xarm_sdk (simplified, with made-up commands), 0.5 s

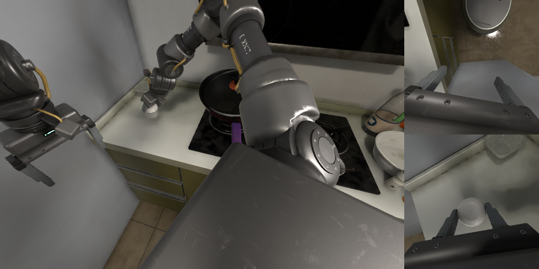R 640 -431 89, 59 0 -81, 0 -100 0, 61. L 451 -76 238, 0 0 -100, 0 100 0, 110. Camera 96 -66 551, 39 -56 -73, -82 -57 0
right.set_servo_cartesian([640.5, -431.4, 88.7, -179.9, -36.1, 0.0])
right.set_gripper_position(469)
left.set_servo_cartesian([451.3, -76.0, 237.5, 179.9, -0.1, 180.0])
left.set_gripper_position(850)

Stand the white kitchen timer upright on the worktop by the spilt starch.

right.set_servo_cartesian([626.0, -374.7, 57.8, -180.1, -36.1, 0.1])
right.set_gripper_position(392)
left.set_servo_cartesian([451.0, -75.4, 238.0, 180.0, 0.0, 180.0])
